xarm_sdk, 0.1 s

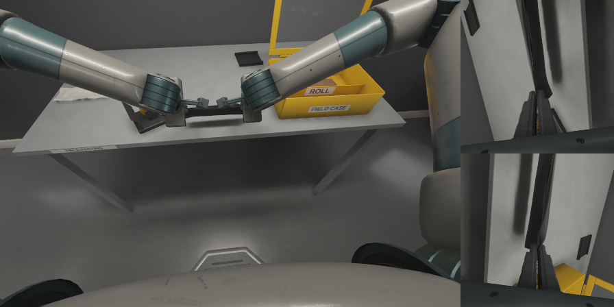R 636 -108 960, 69 -1 -72, 72 0 69, 3. L 638 108 961, 69 0 -72, -72 1 -69, 4. Base. Head -6 54. Camera 128 -7 1386, 58 -6 -82, -10 -100 0
right.set_servo_cartesian([635.6, -108.4, 959.8, 136.3, 0.2, 89.7])
right.set_gripper_position(23)
left.set_servo_cartesian([638.3, 107.9, 961.0, -136.3, 0.2, -90.3])
left.set_gripper_position(26)
base.move(0.0, 0.0, 0.0)
head.move(-5.7, 54.4)

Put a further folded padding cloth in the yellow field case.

right.set_servo_cartesian([674.6, -108.2, 1005.3, 140.3, -0.2, 89.7])
right.set_gripper_position(14)
left.set_servo_cartesian([677.2, 107.2, 1005.6, -140.4, 0.1, -90.3])
left.set_gripper_position(37)
